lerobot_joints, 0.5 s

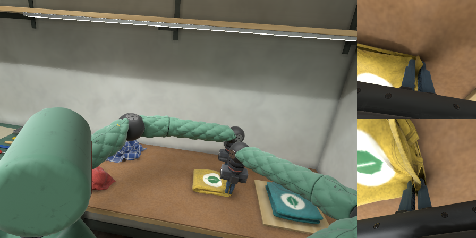R joints 101 39 -104 99 97 -75 35, 818 -132 19, 6 10 -99, 41 -91 -7, 7. L joints 99 7 -106 59 110 -88 -107, 938 -77 19, -14 2 -99, 40 -91 -8, 7. Torso joints 448. Base. Camera -97 -348 680, 82 45 -35, 50 -86 7
{"right_j1.pos": 101.4, "right_j2.pos": 39.0, "right_j3.pos": -103.7, "right_j4.pos": 99.3, "right_j5.pos": 97.2, "right_j6.pos": -75.4, "right_j7.pos": 34.9, "right_grip.pos": 6, "left_j1.pos": 98.9, "left_j2.pos": 7.1, "left_j3.pos": -105.6, "left_j4.pos": 58.7, "left_j5.pos": 110.0, "left_j6.pos": -88.3, "left_j7.pos": -107.1, "left_grip.pos": 7, "t1.pos": 448.2, "forward.pos": 0.0, "left.pos": 0.0, "turn_left.pos": 0.0}

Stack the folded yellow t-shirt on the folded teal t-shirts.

{"right_j1.pos": 102.2, "right_j2.pos": 38.5, "right_j3.pos": -103.4, "right_j4.pos": 99.7, "right_j5.pos": 97.4, "right_j6.pos": -76.7, "right_j7.pos": 35.8, "right_grip.pos": 5, "left_j1.pos": 99.4, "left_j2.pos": 8.7, "left_j3.pos": -104.5, "left_j4.pos": 60.7, "left_j5.pos": 110.0, "left_j6.pos": -87.8, "left_j7.pos": -106.6, "left_grip.pos": 0, "t1.pos": 447.8, "forward.pos": -0.1, "left.pos": 0.1, "turn_left.pos": 0.0}
